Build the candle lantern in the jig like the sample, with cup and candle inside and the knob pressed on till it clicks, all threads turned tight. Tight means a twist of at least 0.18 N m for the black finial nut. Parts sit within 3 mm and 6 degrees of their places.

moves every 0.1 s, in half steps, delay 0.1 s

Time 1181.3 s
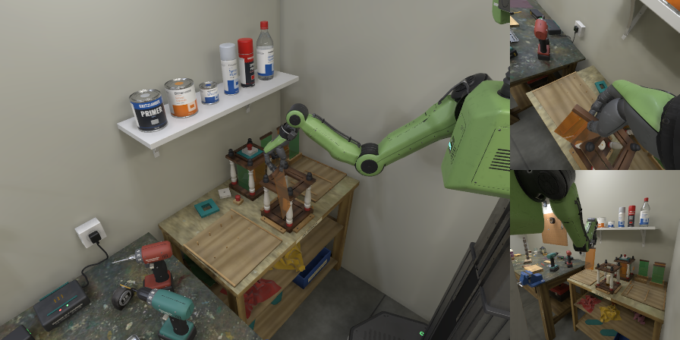C536 R509668489515598486408519536007t515535624i523558625m505557625r490538559e587650469

R484446589509524514500
R503466602510524507500
R517482609510522502500
R525490609510520500500
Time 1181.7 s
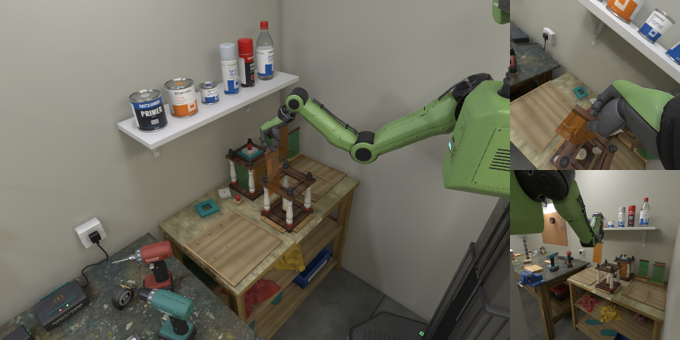C536 R506657511504600492416508554007t515535624i523558625m505557625r490538559e585644482

R527490607510520500500
R527486603510520502500
R522482585510516503500
R515482559508510504500
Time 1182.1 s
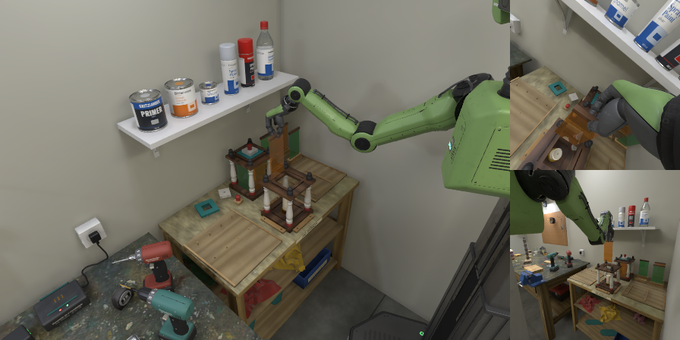C536 R511655531503600497424504564007t515535624i523558625m505557625r490538559e588641491

R508488532504506504500
R502496510502502502500
hold
hold
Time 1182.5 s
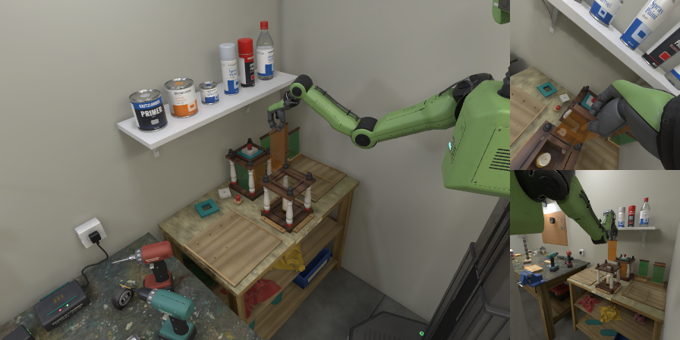C536 R512653536501600500426501567007t515535624i523558625m505557625r490538559e589639495

hold
hold
hold
R500498498
hold
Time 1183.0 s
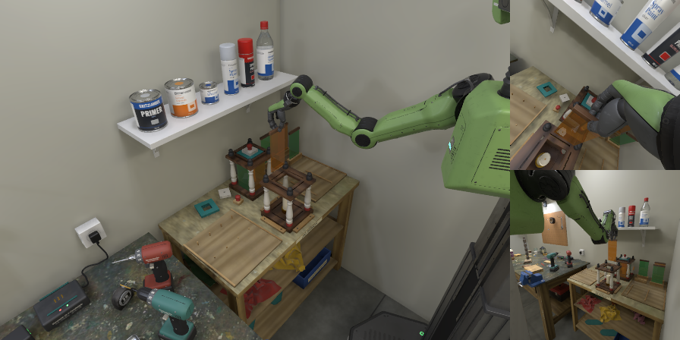C536 R512653536501600500426501567007t515535624i523558625m505557625r490538559e590639495

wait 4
B500500493
B500500483
B500500479
hold
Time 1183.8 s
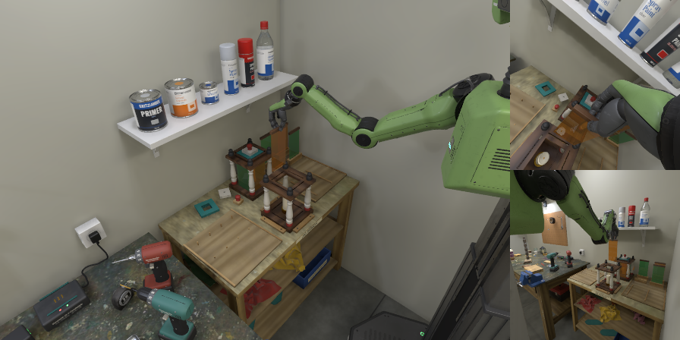C536 R515653539501600500427501568007t515535624i523558625m505557625r490538559e591639496

hold
hold
hold
hold
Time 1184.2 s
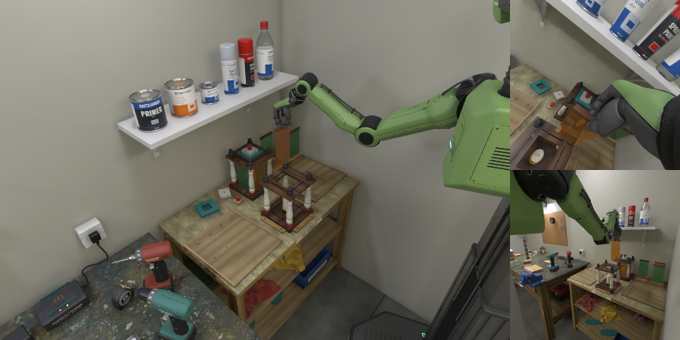C536 R518653542501600500429501570007t515535624i523558625m505557625r490538559e593639497

hold
hold
R489498489500496500500
R477498475500492500500
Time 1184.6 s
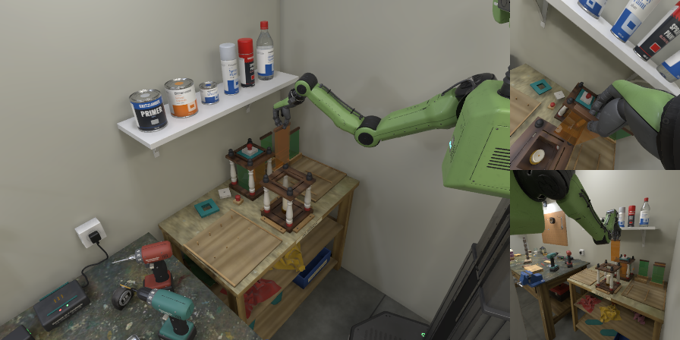C536 R518653542501600500428501570007t515535624i523558625m505557625r490538559e593639497

R470496469500490502500
R473496473500490502500
R485498483
hold
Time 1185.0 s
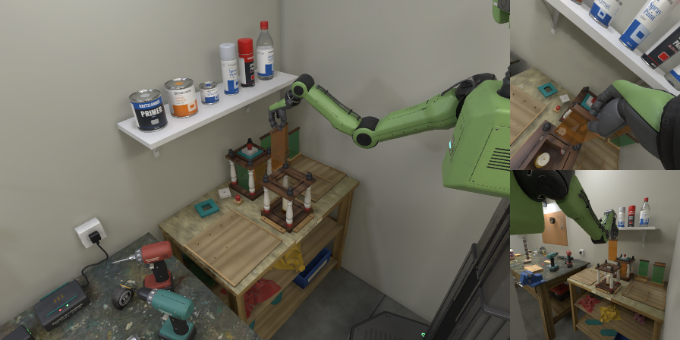C536 R513653537500600500424500565007t515535624i523558625m505557625r490538559e590639494

R500500498
hold
hold
hold
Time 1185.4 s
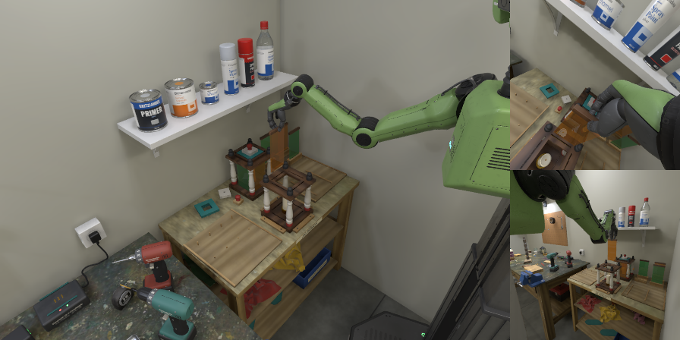C536 R512653536500600500423500564007t515535624i523558625m505557625r490538559e590639494

hold
hold
R500498502500500498500
hold
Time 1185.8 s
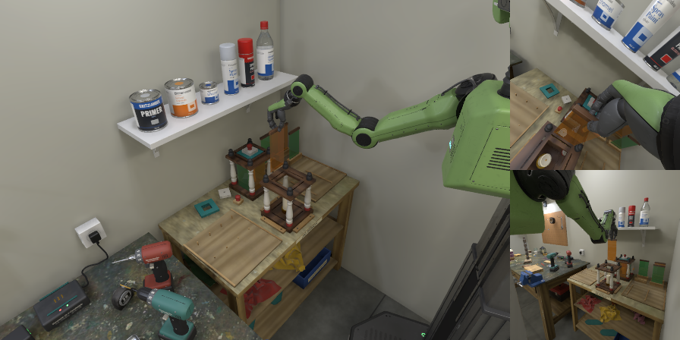C536 R512653536500600500423500564007t515535624i523558625m505557625r490538559e590639494

hold
hold
R502498500
hold
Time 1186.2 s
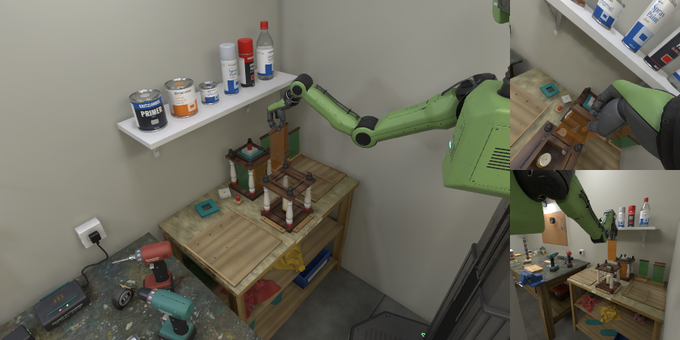C536 R512653536501600500423501564007t515535624i523558625m505557625r490538559e589638494

hold
hold
hold
R500504498
R500518498e500518500
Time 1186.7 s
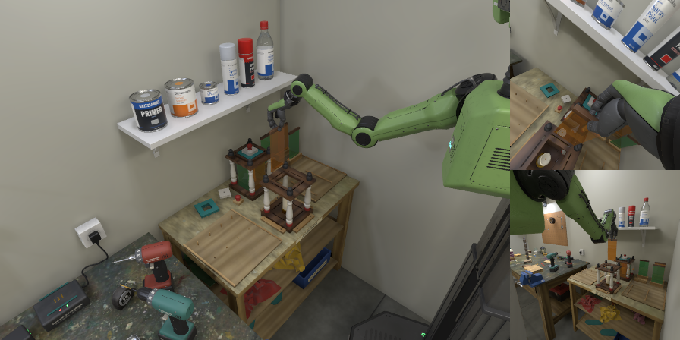C536 R512652536501600500423501564007t515535624i523558625m505557625r490538559e590638494

R500536498e500536500
R500546500e500546500
R498544500e500544500
R500536500e498540500
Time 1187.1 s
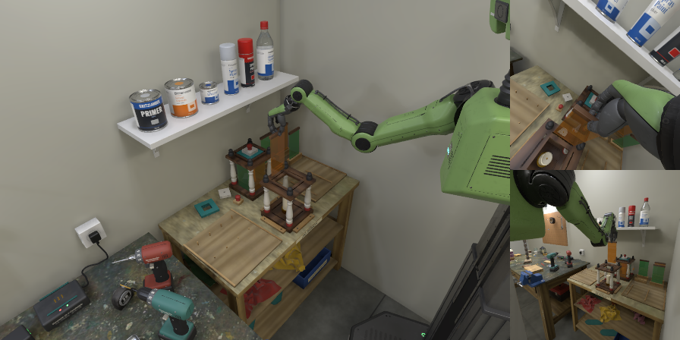C536 R512659536501600500423501564007t515535624i523558625m505557625r490538559e590644494

R500520500e498526500
hold
hold
hold
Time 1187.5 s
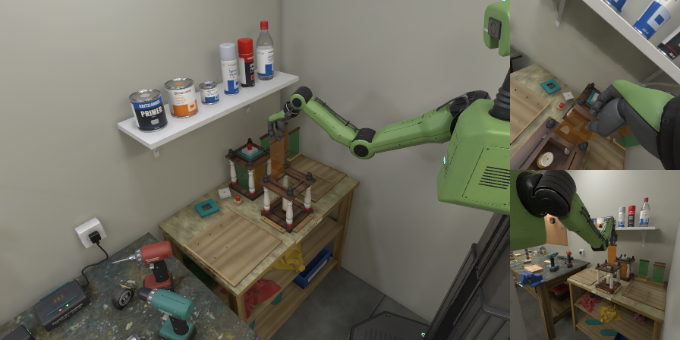C536 R512664536501600500423501564007t515535624i523558625m505557625r490538559e589650494

hold
hold
R500504498
R500514498e500514500
R500526498e500528500
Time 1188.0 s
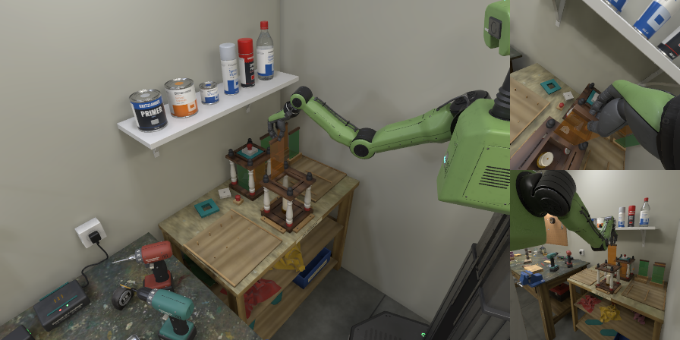C536 R512664536501600500423501564007t515535624i523558625m505557625r490538559e590650494

R500538500e500540500
R500548500e502546500
R500556500e504548498
R500550500e502544498
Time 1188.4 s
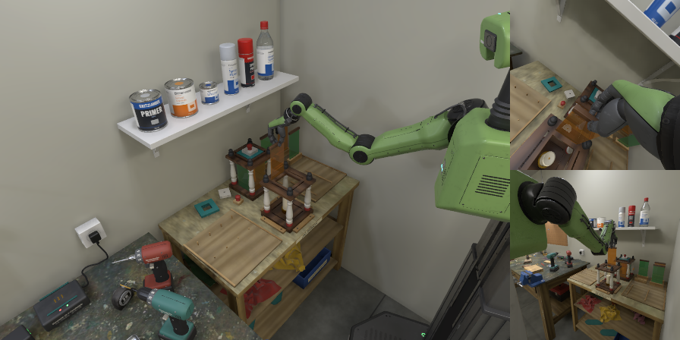C536 R512672536501600500423501564007t515535624i523558625m505557625r490538559e590658494

R500542500e500542500
R500540498e498542500
R500540500e500542500
R500538500e498540500
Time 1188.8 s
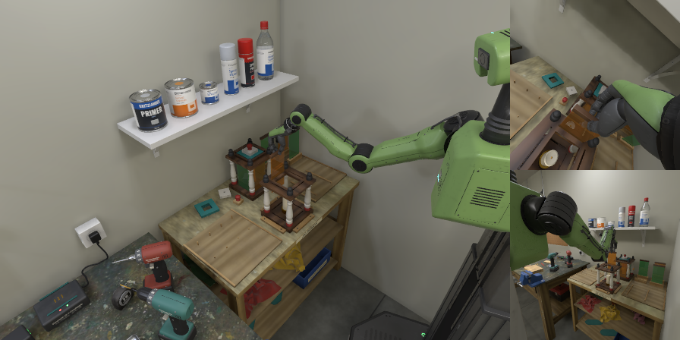C536 R512684536501600500423501564007t515535624i523558625m505557625r490538559e590669494

R500540500e500542500
R500540498e500542500
R500540498e500540500
R500538500e500540500
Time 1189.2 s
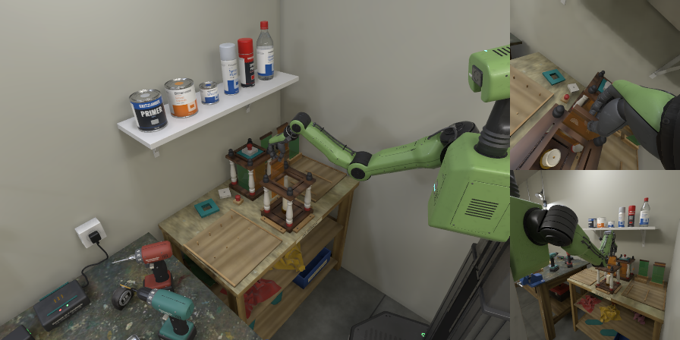C536 R512692536501600500423501564007t515535624i523558625m505557625r490538559e590678494

R500540500e500542500
R500540500e498542500
R500534500e498538502
R500520500e496528502
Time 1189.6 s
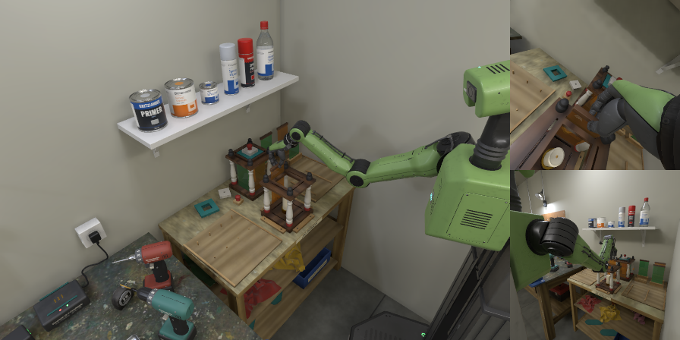C536 R512701536501600500423501564007t516535624i523558625m505557625r490538559e590687494

R500508500
hold
hold
hold
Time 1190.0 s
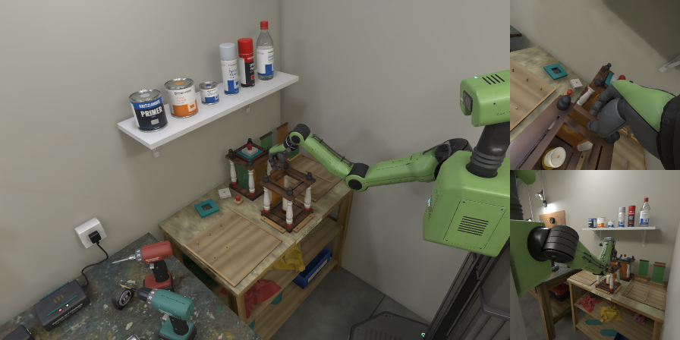C536 R512703536501600500423501564007t516535624i523558625m505557625r490538559e590688494

hold
hold
R500500498
R500502498
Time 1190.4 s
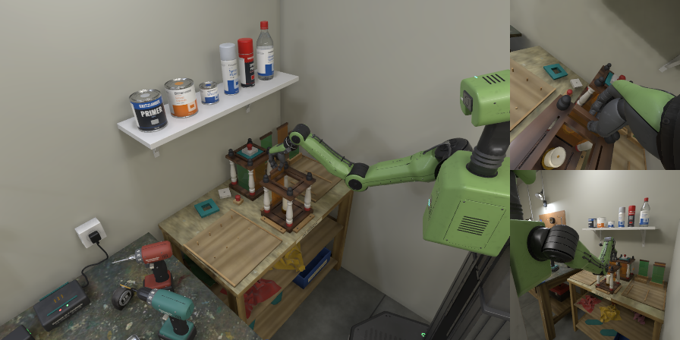C536 R512703536501600500423501564007t516535624i523558625m505557625r490538559e590688494

R500512498e500512500
R500526500e500528500
R500536500e500538500
R500534500e500536500
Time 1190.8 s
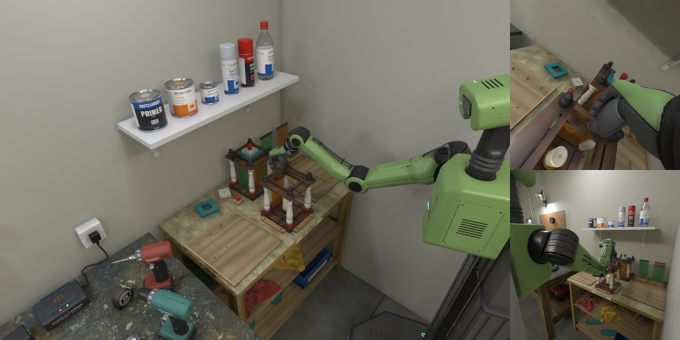C536 R512707536501600500423501564007t516535624i523558625m505557625r490538559e590691494

R500520500e500522500
hold
hold
hold
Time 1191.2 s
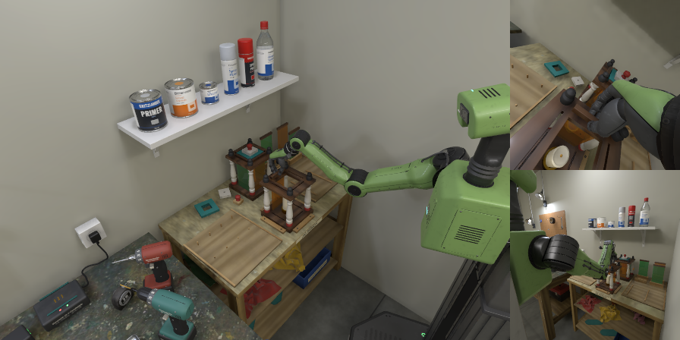C536 R512709536500600500423500564007t515535624i523558625m505557625r490538559e589696494

R500504500
R502498498
R500494498500500500500
R500490500
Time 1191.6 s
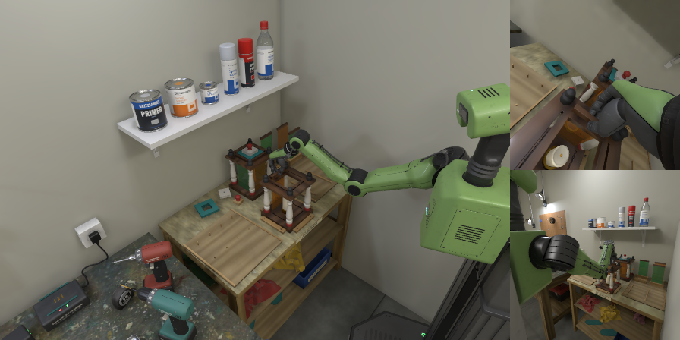C536 R512709536501600500423501564007t516535624i523558625m505557625r490538559e589695494

R500490500502500502500
hold
hold
R500500500
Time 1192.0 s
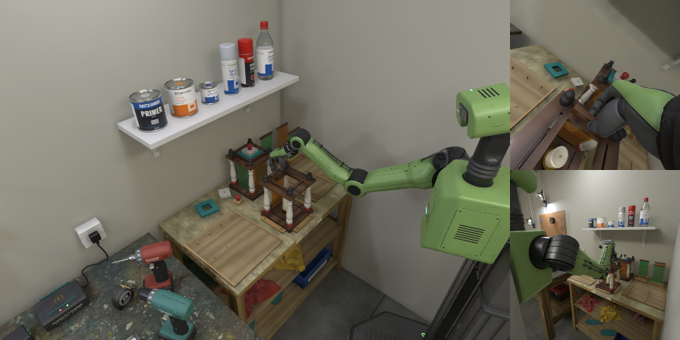C536 R512708536500600500423500564007t516535624i523558625m505557625r490538559e589695494

hold
hold
hold
R500502500
R500512500e500512500
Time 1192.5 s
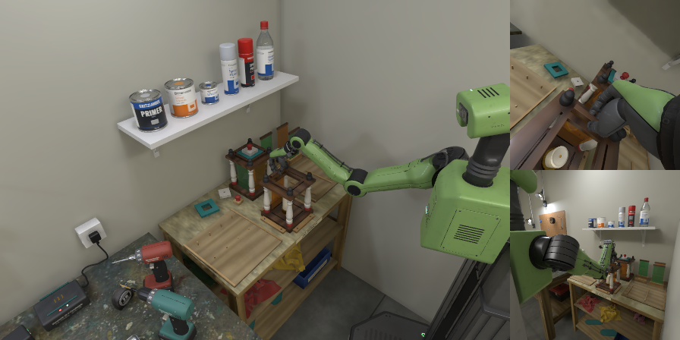C536 R512708536500600500423500564007t516535624i523558625m505557625r490538559e589695494

R500518498e500518500
R500514498e498516500
hold
hold
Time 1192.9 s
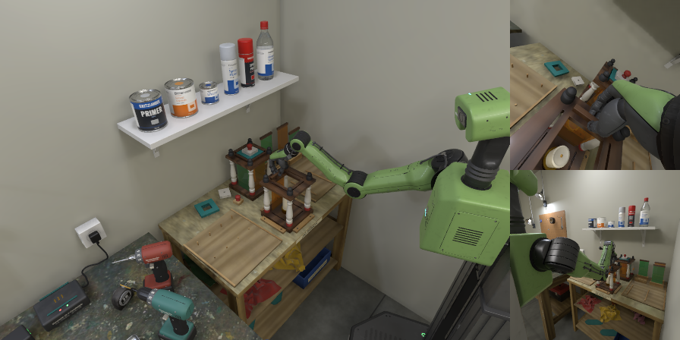C536 R512710536500600500423500564007t516535624i523558625m505557625r490538559e589698494

hold
R500502500t501513496i499494498m500493497
Rt500504499i500498499m500498499
Rt500499500i500501500m500501500
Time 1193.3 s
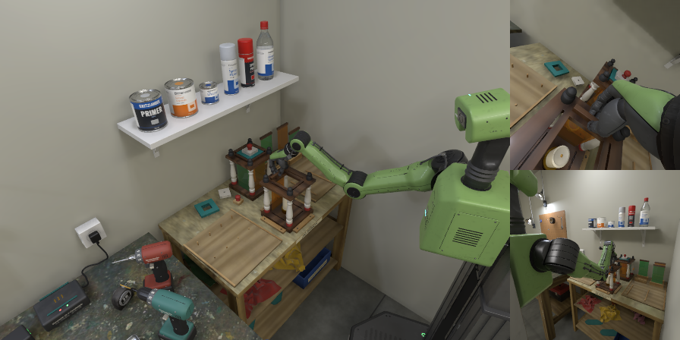C536 R512710536500600500423500564007t516535624i523558625m505557625r490538559e589698494

Rt500498500i500502500m500502500
Rt500496500i500503500m500503500
Rt500495500i500504500m500505500
Rt500494500i500506500m500506500r500501504
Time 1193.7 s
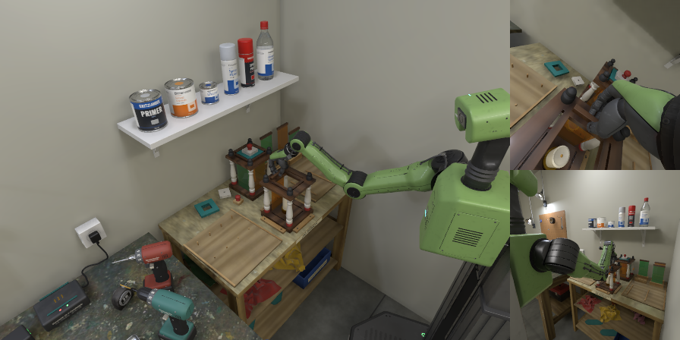C536 R512710536500600500423500564012t515533624i523560625m505560625r490538559e589698494

Rt500497500i501506500m501506500
Ri501505500m501505500r500501505
Ri501504500r500501504
Ri501503501m501502500r500501503
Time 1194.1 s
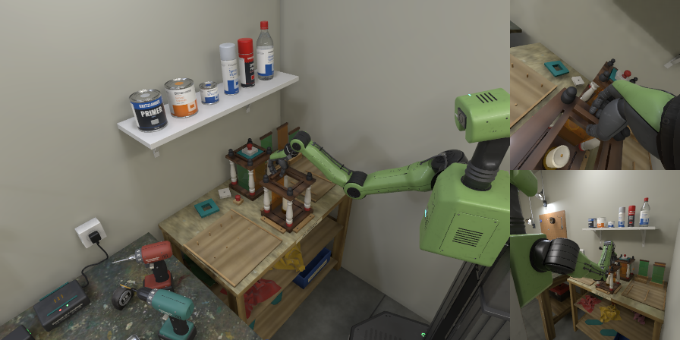C536 R512710536500600500423500564022t515529624i524566625m506566625r490539563e589698494

hold
Ri500501501
Rm500498500
Ri500500501
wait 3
R500488500t500498500i500503499m499502500
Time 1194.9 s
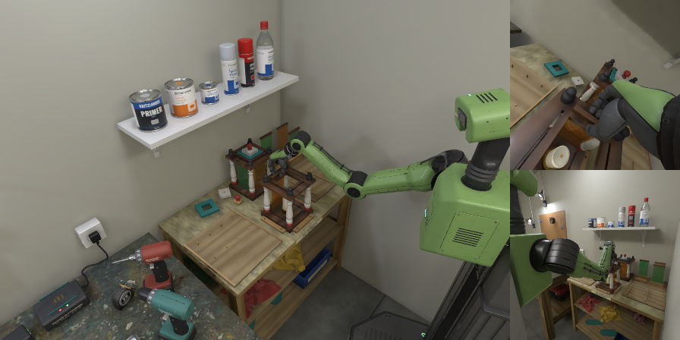C536 R512710536500600501423499564022t515529624i524566626m507565625r490540566e589698494

R500474500
R498460500i500501499
R502454504
R509446524504504504500
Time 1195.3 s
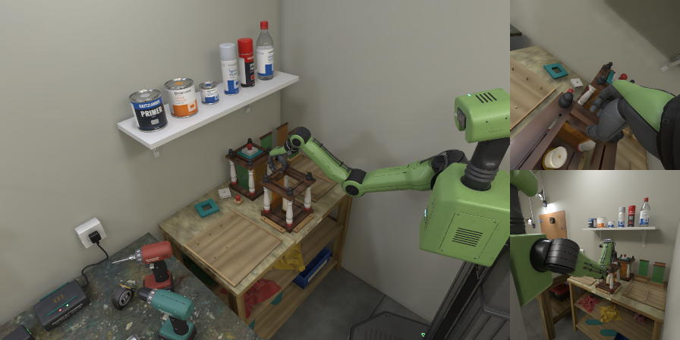C536 R512704536500600500423500564026t515527624i524568625m506567625r490540566e588696495

R516446549508510508500
R526462579515516513500
R535484596519518515500
R543504604521520515500
